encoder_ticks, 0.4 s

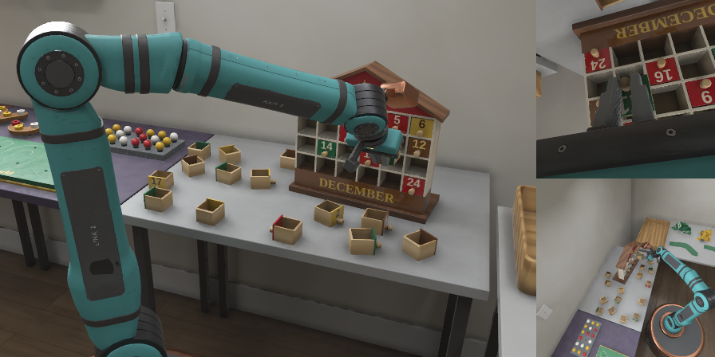R joints 41 -9 116 42 46 -67, 583 -317 190, 69 3 -72, -5 100 0, 13. Base. Camera -515 -685 671, 77 47 -43, 52 -85 1
2519,1946,3373,2525,2575,1290,13,0,0,2048

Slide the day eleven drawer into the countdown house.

2500,1965,3355,2518,2563,1306,9,0,0,2048
